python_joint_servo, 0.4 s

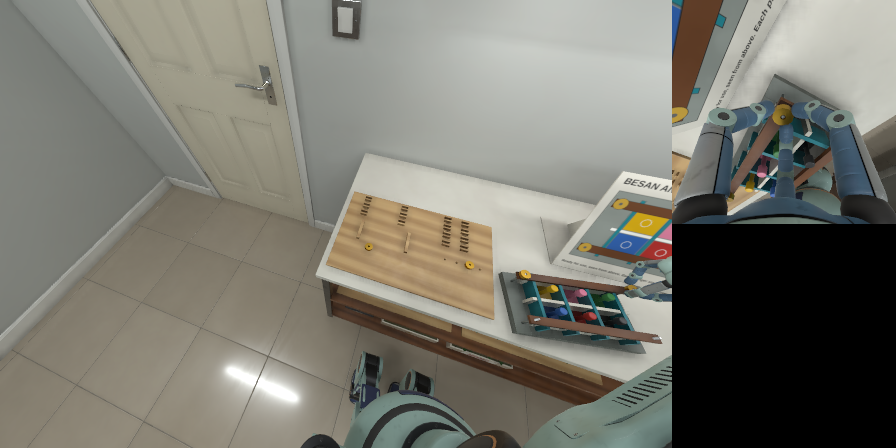R joints 43 52 55 7 66 125, 462 -454 885, 0 -1 -100, -99 -16 0, 24, tips 0 -21 147, 15 10 146, -15 12 146. Torso joints 239. Base. Head 19 58. Camera 40 233 1473, 51 18 -84, 33 -94 0
arm.servo_j([0.757, 0.906, 0.968, 0.122, 1.145, 2.182])
arm.gripper.move(0.024)
arm.move_thumb(0.000, -0.021, 0.147)
arm.move_index(0.015, 0.010, 0.146)
arm.move_middle(-0.015, 0.012, 0.146)
torso.move(0.239)
base.move(0.000, 0.000, 0.000)
head.move(0.337, 1.004)

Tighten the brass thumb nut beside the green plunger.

arm.servo_j([0.757, 0.907, 0.967, 0.122, 1.145, 2.184])
arm.gripper.move(0.037)
arm.move_thumb(0.000, -0.027, 0.147)
arm.move_index(0.022, 0.014, 0.147)
arm.move_middle(-0.022, 0.013, 0.146)
